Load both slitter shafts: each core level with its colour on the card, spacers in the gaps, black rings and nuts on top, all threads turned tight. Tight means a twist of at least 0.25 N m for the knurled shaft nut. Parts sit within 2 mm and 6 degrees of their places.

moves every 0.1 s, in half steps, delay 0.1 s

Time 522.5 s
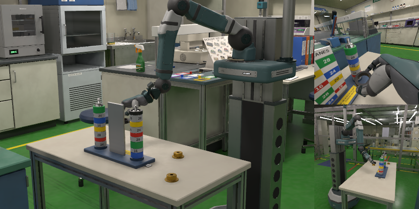C512 R462608696467569435410499544032t515515624i515578626m507544567e530487727

R453378481
R440398475m500500497
R431426473500500498500
R429466473501498496500
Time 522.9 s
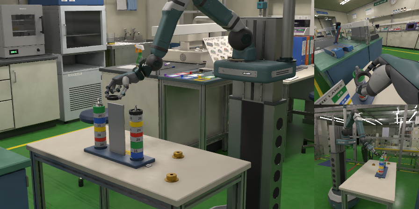C512 R449583690468569435410499543032t515515625i515578626m507544563e538476729

R436494478503498495500
R459506488
R483504497
R496502501500500500500
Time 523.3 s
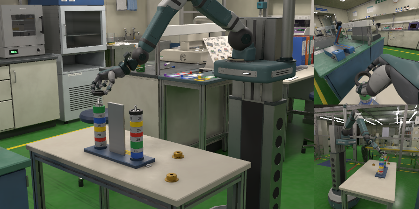C512 R440583687470571436410500543032t515515625i515578626m507544563e535480728

hold
hold
hold
R502508502
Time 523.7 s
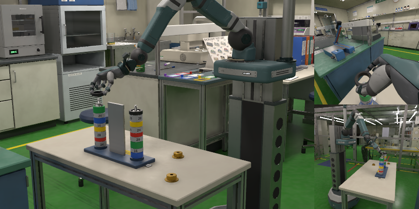C512 R440583687470571436410500543032t515515625i515578626m507544563e535480728

R502518502
R502530500
R502538498t500511499i502490499m500501499
R502538498
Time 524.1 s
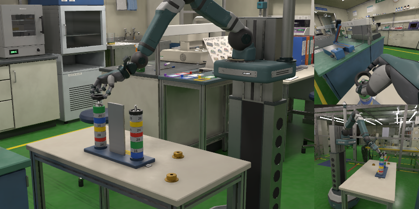C512 R440589687470571436410500543032t515515625i515578626m507544563e533483727

R500532500
R500520502
R500512502
hold
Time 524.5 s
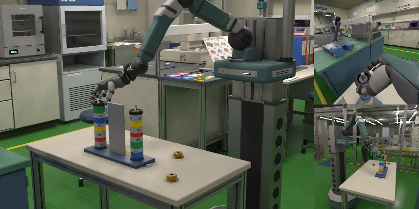C512 R440594687470571436410500543032t515515625i516578626m507545562e531487726

hold
hold
R500502500t500505499i500495499
Rt501500500i500499500
Rt500498500i500502500
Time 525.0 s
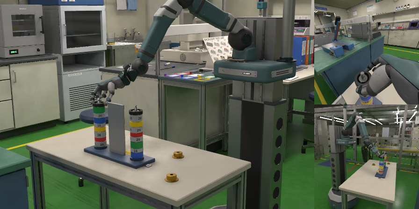C512 R440594687470570436410500543033t515514624i515579626m507545562e530487726

R502498502t500496500i500504500
R504492509t499492500i500509500m500499503
R510486520500502500500t500493500m500499506
R525480536502502500500t500496500i500504500
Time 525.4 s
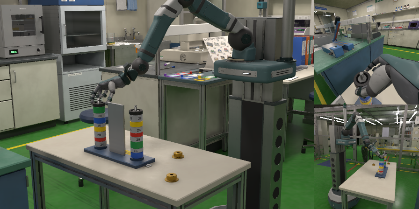C512 R441593689469571436410500543043t514507625i515587626m507544565e531485727

R543482542508500498500m500500506
R568504525516490497500m500500506
R592530502524480495500m500500505
R604548477530470496500
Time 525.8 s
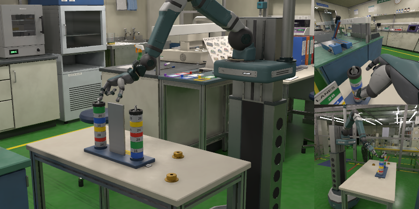C512 R455594695475578443407497537045t515506624i515587626m507544573e536478729

R608556460534460497500
R611558452535456499500m500500501
R610558446535452499500
R608558440535448499500
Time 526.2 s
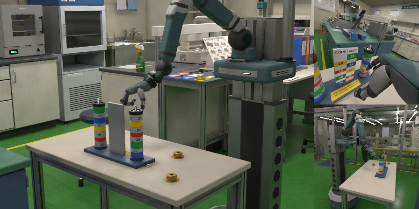C512 R482608685493592462400492499045t515506625i515587626m507544574e538479721

R610560437535446501500
R610558435533444504500
R610558435531442504500
R608556438530440506500
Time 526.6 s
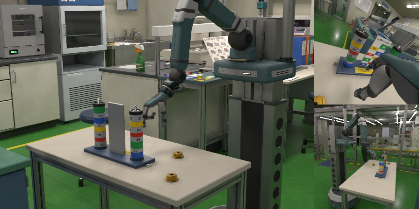C512 R503620675501598482408494461045t515506625i515587626m507544574e541484709

R604554441526442507500
R586544450521452504500
R562530463515466503500
R536516477508480500500
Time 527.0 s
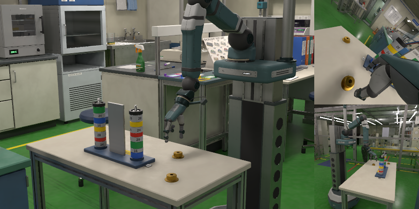C512 R521630665500600500429500430045t515506624i515587626m507544574e546489697

R518508488502492500500
R507502495500498500500
hold
hold
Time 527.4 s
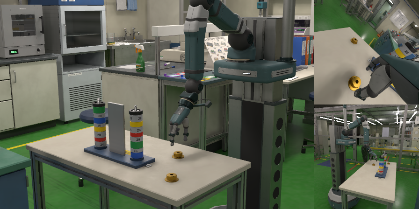C512 R523630664500600500431500428045t515506625i515587626m507544574e547490695

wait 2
Rt500498500i500503500m499500504
Rt500493501i502509501m499503521
Rt500486500i504511500m498524542
Rt501485498i505510499m498548544
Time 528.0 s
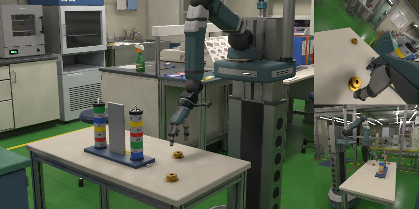C512 R523630664500600500430500428058t515499625i517596626m505547597e547490695

Rt501489498i504510498m499557528
Rm500540509
Rm500520500
hold
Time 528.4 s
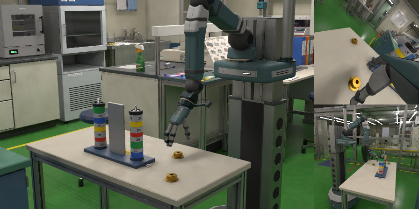C512 R523630664500600500430500428096t516488623i521606624m504605625e547490695

R500504500t499505501i500492501m500493500
R498528500t500516501i500484501m500487500
R498550500m500487500
R500556500t500512500i500489500m500488500
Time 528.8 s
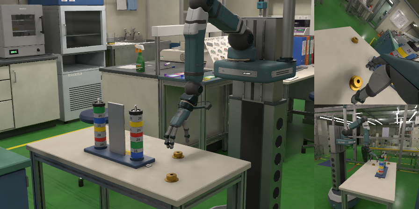C512 R522637664500600500430500428074t516503624i521590625m504592625e545495693

R500548500t500512500i500488500m500488500
R500532500t499513500i500488500m500488500
R500514500t500512500i500488500m500488500
R500504500t500510500i500488500m500488500
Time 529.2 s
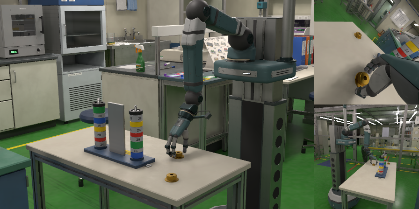C512 R522643664500600500430500428049t515515624i521578625m504579625e543502691

Rt500509500i500488500m500488500
R500500500t500509500i500489500m500488500
Rt500510500i500494500m500495500
Rt500500499i500498500m500500499
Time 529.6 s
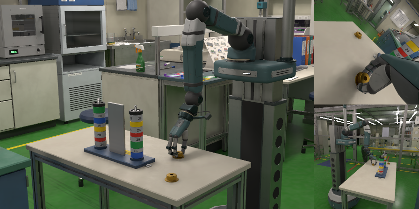C512 R522643664500600500430500428029t515523625i521567626m504567626e543502691

Rt501504498i500497498m500500499
Rt501509498i500493498m500497499
R500498500t501513497i499491497m500496499
R500488500t501508499i499495499m500498500
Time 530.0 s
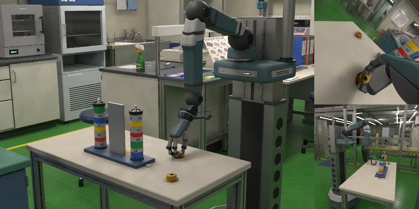C512 R522643664500600500430500428028t515524624i521566625m504567625e543502691

R498474500t501508499i499494499m500497500
R483452505500504500500m500497499
R463432509500508502500
R440420516500510502500t500510498i500493498m501496499
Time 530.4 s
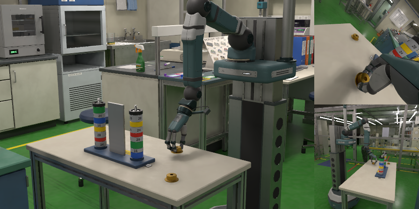C512 R519634665500600500428500430028t515523624i521566626m504567625e544494695

R422414519500514502500t501512497i500492498
R414410521500516502500t501513497i500491498m500496499
R413410523500514502500
R411410524500514502500
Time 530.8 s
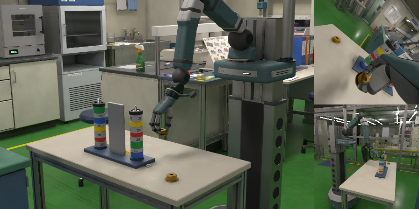C512 R499613670498600500421499439027t515524624i521565626m504567626e546480708

R409412524500514502500
R409414526501512504500
R407416527501512504500
R405420525500514502500
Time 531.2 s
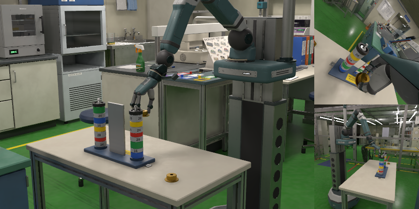C512 R482596674497600501416497446027t515524624i521565626m504567626e548471718

R401424526500514500500
R396434529500514500500
R390446530500514500500
R388468530500516498500
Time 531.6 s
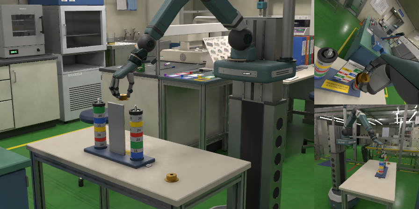C512 R457581680498600501410498457027t515524624i521565626m504567626e545472723

R394488529499516496500
R415500525498514498500
R438504518498510498500
R465502511
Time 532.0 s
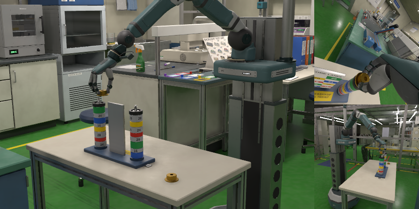C512 R440581685501600500406501465027t515524624i521565626m504567626e536480724

R487500505
R496500503
hold
hold
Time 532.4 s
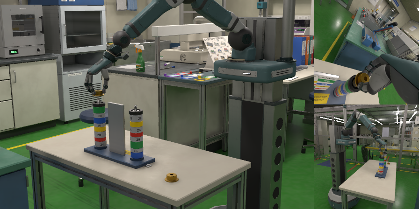C512 R439582685500600500406500465027t515524624i521565626m504567626e535482725

hold
R502502500
R504508499
R502516500500500500500
R500520500
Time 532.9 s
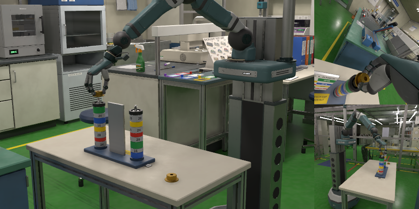C512 R440583685500600500406500465027t515524624i521565626m504567626e534482724

R500518500
R502516500
R502512500
R500508500
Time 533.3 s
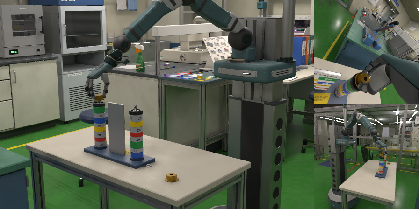C512 R440587685500600500406500465027t515524624i522565626m504567626e533484724

Rt501512497i499491497m501495498
hold
hold
R503500505t500506499i500496499m500498499
R508498509t500501500i500500501m499500500
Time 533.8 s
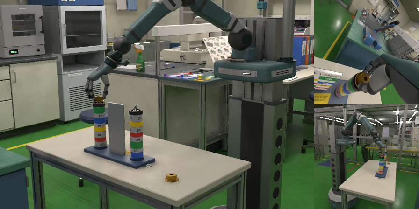C512 R440588685500600500406500465027t515524624i521565625m504567625e533484724

R514496511t500498500i500502500m500502500
R522496518500502500500t500496500i500502500m500502500
R518498537500506498500t500497500
R504498552500508498500t500499500i499494499
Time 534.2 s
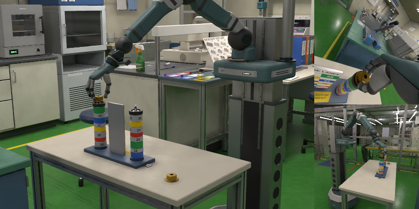C512 R442587687499600500406499466040t515522624i523578627m504575627e535481725

R475500527i498487498m500495498
R450500485500500500500i498484497m500499499
R465502456500494500500i499491498
R498502449500492500500i500502500
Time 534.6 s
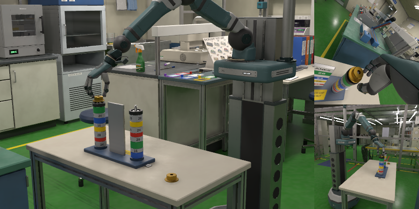C512 R436587689500600500405500468032t515522624i521567625m504570625e531486725

R510498447500492500500t503503500i500505501
R510500447500492500500t509507501
R531502471t510513500
R555502510t506514499i500501500
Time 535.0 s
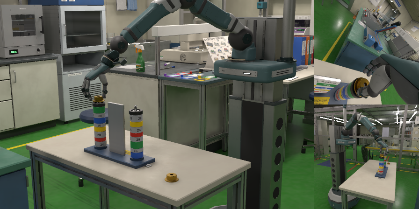C512 R438587679501600500407501462038t514517625i521571626m504571625e533486721

R538496539498504502500t501504499
R502498551500508500500t498499500
R488504564502510498500
R489504569500512498500t498498500m499488498
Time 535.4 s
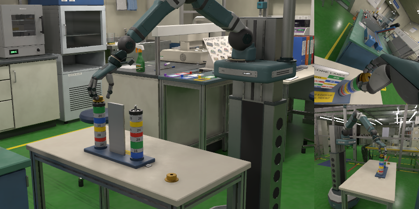C512 R442587686500600500406500466040t516524624i523579626m504578626e535481725

R471502536i498491499m500488498
R449502490500500500500i498486499m500496500
R464504460502494500500t500499500m500501500
R497502452500492500500i500499500
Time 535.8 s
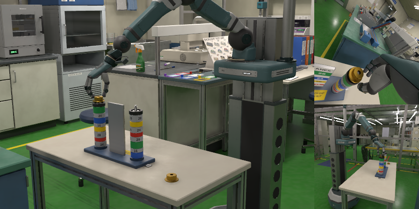C512 R436587689500600500405500468031t515523624i521570625m504568625e531486725

R510496447498492500500i501502500
R510500445498492500500t509506500m500501500
R531500469t510512500
R555502510500498500500t506513499
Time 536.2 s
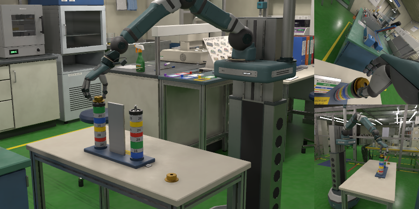C512 R438587679500600500407500462038t514517625i521571625m504570625e533486721

R538496539500504500500t501504500
R502498553500508500500t498499500
R487504566500512500500
R489504569500512498500m499487498
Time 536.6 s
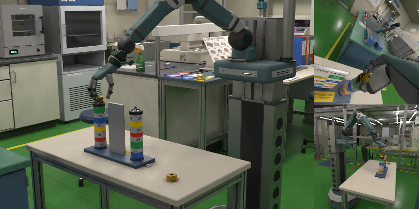C512 R443587685499600500406499465039t516524624i523575626m505580627e535481725

R470502534i497491499m500488498
R449502488502500498500i497486498m500497499
R464502460502494500500i499493499m500502500
R497502452500492502500i500499500
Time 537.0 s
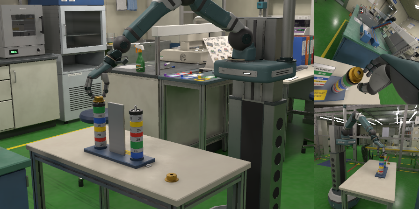C512 R436588689501600500405501468032t515522624i520570625m504568625e531487725

R510498447498492502500i501502501
R510500445498492500500t509506500
R531502469t511512500
R555502510t507514499
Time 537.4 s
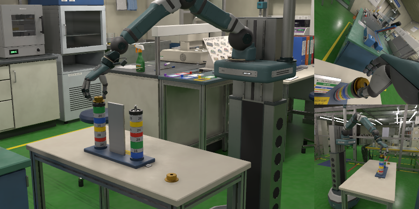C512 R438588679500600500407500462039t514517625i521571626m504571625e533486721

R538496539500504500500t501505500
R502496553500508500500t498500500
R486504564500510500500t497497500m499491498
R489504567500512498500m499487498
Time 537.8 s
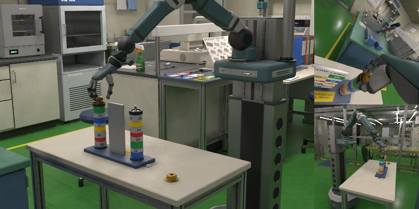C512 R443587685499600500406499465038t516525624i522575626m505580627e535481725

R471502536i498491499m500489498
R449502490502500498500i498486498m500497499
R464502460502494500500m500501500
R497502456500494500500i500499500m500503501
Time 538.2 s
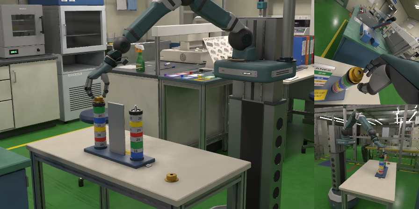C512 R436588689501600500405501468032t515522624i521569625m504568624e531487725

R511498471498496502500i500502501
R505500485t509506500
R498500492t510508500i500501500
Rt510511500
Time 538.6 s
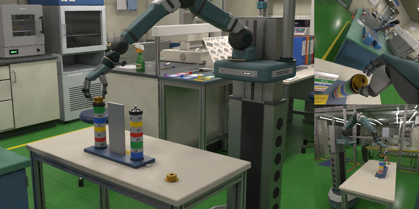C512 R437588684500600500406500465041t510515624i521571626m504571626e532487723

Rt509513500
Rt507515499
Rt505516498
R494500499t503516498
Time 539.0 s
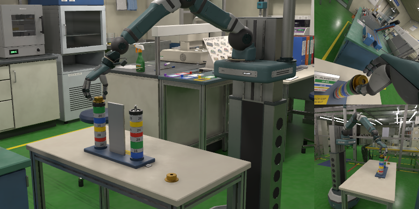C512 R437588684500600500406500465040t518516625i521571625m504571626e532487723

Rt502517497
Rt500518497
R492500491t499519497
R490500469500496500500t499519496
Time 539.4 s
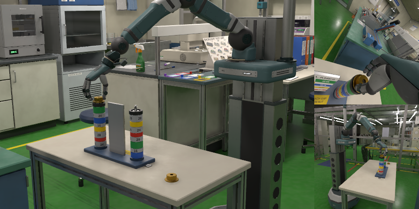C512 R438588684501600500406501465039t519517625i521571625m504571626e532487723

R503500463500494502500t498520496
R536500487500496502500t497520496
R555498522t496510497
R529496541500504500500t498494501
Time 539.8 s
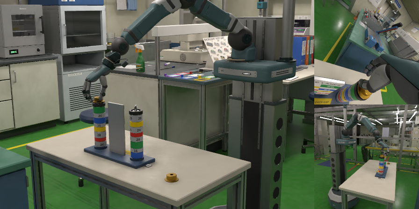C512 R442588680500600500407500462020t517536622i521571625m504571626e535483722

R496500552500508500500t499487503
R489504567500512498500t499487503m499490497
R486504562500510498500t500492502m499488497
R462502522i498488499m500491498
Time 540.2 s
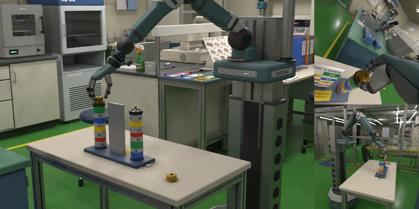C512 R442588690500600500405499468037t515525624i522582626m504573625e534481727

R450500475t500498500i499488498m500499500
R475502454500494500500i500496500m500502501
R504502450500492500500i500501500
R510500445500492500500t506504500
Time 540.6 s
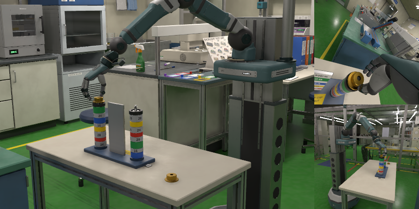C512 R436588686500600500406500466037t508518624i521569625m504570625e531487724

R513500451500492500500t510508500
R539502482t510514499
R553500522t505511499
R527496544498506502500t500502500
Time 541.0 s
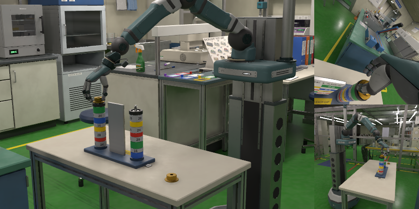C512 R442589680501600500408501462032t517524624i521571625m504571625e535483722

R494500554500510500500t498498500
R489504567500512498500t497497500m499490497
R486504562502510498500t498498500m499488497
R463502522i498489499m500491497
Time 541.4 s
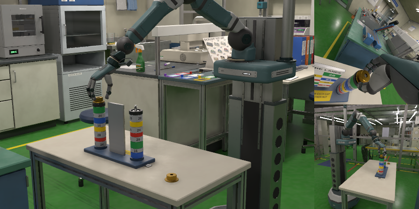C512 R441588691500600500405500468037t516523624i522580626m504571625e534482726

R451502477500498500500i499488499m500499500
R473504456500494500500i500495500m500502501
R503500453500492500500i501500500
R510498445500492500500
